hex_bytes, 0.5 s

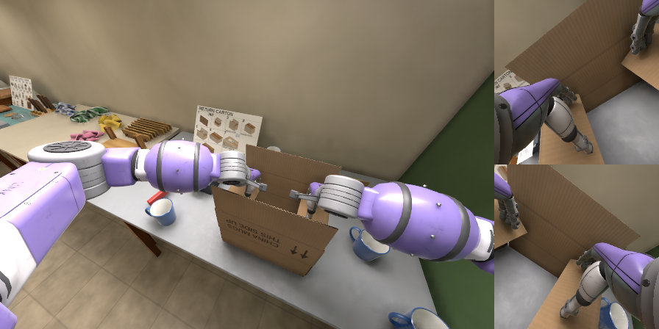R 197 453 302, -3 100 0, 36 1 93, 90, tips 15 -6 125, 21 99 126, 4 100 126, -12 100 122. L 16 465 370, 0 100 -5, -38 -5 -92, 90, tips 15 5 125, 21 -100 126, 4 -99 125, -12 -100 121. Base. Head 7 41. Camera 1437, 0 66 75, 100 0 0

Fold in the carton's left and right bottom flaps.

81F7DE83C86B82B82010B80080080080080080080080080080080080083F80C7DA7D78507ED11B80080080080080080080080080080380C80D800800800800800
